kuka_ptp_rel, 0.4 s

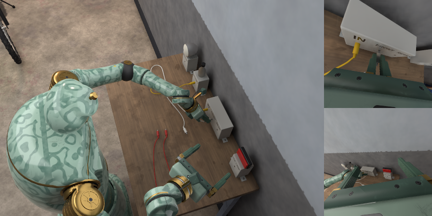R joints 65 70 -11 136 -130 80 14, 480 -259 433, 88 41 -25, 41 -91 -4, 110. L joints 74 26 -72 85 -155 70 46, 659 76 59, 58 -27 -77, -1 -95 32, 11. Torso joints 276. Base. Camera 241 -530 1226, 17 52 -84, 95 -30 0

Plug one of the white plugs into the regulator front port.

R: PTP_REL {A1 -0.04, A2 -0.12, A3 -0.16, A4 -0.21, A5 -0.07, A6 -0.09, A7 -0.13}
L: PTP_REL {A1 0.47, A2 -1.52, A3 0.37, A4 -3.67, A5 1.44, A6 -1.27, A7 -1.77}
L: GRIP(0.0)
